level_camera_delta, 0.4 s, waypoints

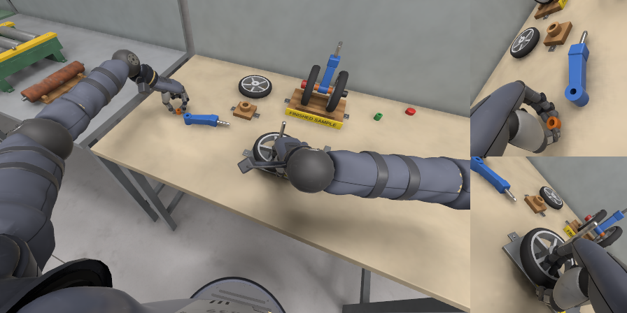R 116 459 315, 3 99 13, 5 -13 99, 24, tips 15 27 124, 24 66 125, 6 67 125, -10 41 64, -22 40 57. L -210 507 603, 0 100 0, -89 0 -45, 14, tips 15 -30 125, 24 -59 126, 6 -60 125, -10 -40 63, -21 -39 57. Base. Camera 528, 0 80 60, 100 0 0

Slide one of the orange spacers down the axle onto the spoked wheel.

R504429500499500500500t500500500i500500500m500500500r500500502l501500502 L523453485500500500486t501493498i499505499m500502499r500500498l500499498 B500500500
